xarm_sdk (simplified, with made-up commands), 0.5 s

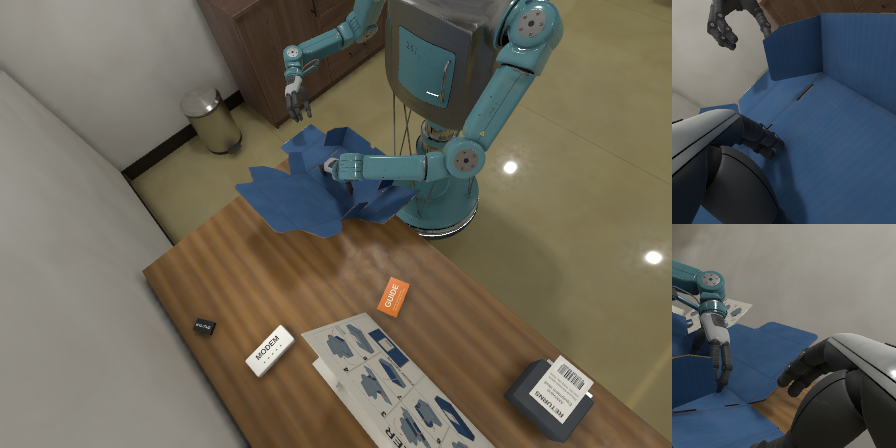R 403 -284 82, 24 67 -70, 72 36 59, 60, tips 15 9 125, 21 85 125, 4 85 125. L 480 -27 16, 1 -2 -100, 1 100 -2, 96, tips 16 8 123, 22 -106 124, 4 -106 125. Base. Camera 821 547 960, -21 -43 -88, -74 66 -14
right.set_servo_cartesian([402.6, -283.9, 81.8, 139.9, -23.0, 135.0])
right.set_gripper_position(534)
right.move_thumb(14.9, 9.5, 124.6)
right.move_index(21.1, 84.7, 125.0)
right.move_middle(4.3, 84.9, 125.2)
left.set_servo_cartesian([480.4, -27.2, 15.7, -178.8, 0.5, 179.5])
left.set_gripper_position(850)
left.move_thumb(15.8, 8.2, 123.0)
left.move_index(21.6, -105.8, 124.0)
left.move_middle(4.1, -106.4, 125.3)
base.move(0.0, 0.0, 0.0)

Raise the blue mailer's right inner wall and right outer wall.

right.set_servo_cartesian([394.8, -295.7, 71.0, 134.9, -6.8, 147.8])
right.set_gripper_position(546)
right.move_thumb(15.1, 8.8, 124.5)
right.move_index(21.1, 84.4, 125.8)
right.move_middle(4.2, 84.6, 125.1)
left.set_servo_cartesian([479.3, -25.7, 8.0, -179.9, 0.1, 179.6])
left.move_thumb(17.0, 6.5, 123.8)
left.move_index(21.6, -106.0, 124.0)
left.move_middle(3.9, -107.6, 126.2)
base.move(-0.1, 0.0, 0.0)
